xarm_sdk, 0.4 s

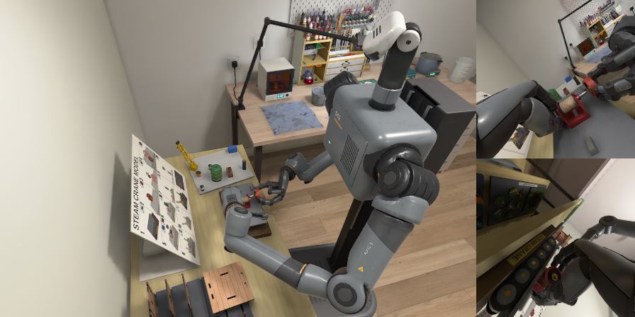R 355 -92 89, 99 12 -1, -12 99 -11, 37, tips 16 18 123, 26 72 124, 6 72 124, -13 42 57. L 458 -68 89, 0 -42 -91, -10 90 -42, 4, tips 17 -36 124, 24 -57 125, 6 -56 125, -13 -57 121. Base. Camera 525 620 948, -9 -73 -68, -99 13 -1
right.set_servo_cartesian([354.9, -91.8, 89.3, -93.3, 83.7, -86.7])
right.set_gripper_position(329)
right.move_thumb(16.1, 18.4, 123.5)
right.move_index(25.8, 71.7, 124.4)
right.move_middle(5.6, 72.4, 123.8)
right.move_ring(-13.5, 42.1, 56.9)
left.set_servo_cartesian([458.2, -67.9, 89.4, -155.4, -2.7, -174.6])
left.set_gripper_position(34)
left.move_thumb(17.0, -36.3, 123.7)
left.move_index(24.4, -56.9, 124.7)
left.move_middle(5.6, -56.5, 124.9)
left.move_ring(-13.5, -57.2, 121.0)
base.move(0.0, 0.0, 0.0)

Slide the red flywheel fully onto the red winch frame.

right.set_servo_cartesian([361.4, -91.2, 88.0, -98.0, 83.8, -91.5])
right.set_gripper_position(200)
right.move_thumb(19.3, 46.8, 116.3)
right.move_index(24.8, 57.8, 121.2)
right.move_middle(5.6, 59.5, 119.9)
right.move_ring(-13.3, 41.7, 57.2)
left.set_servo_cartesian([457.5, -67.9, 89.5, -155.4, -2.6, -174.7])
left.move_thumb(17.0, -36.1, 123.0)
left.move_index(24.4, -56.3, 124.6)
left.move_middle(5.6, -57.1, 124.7)
left.move_ring(-14.0, -57.9, 121.0)
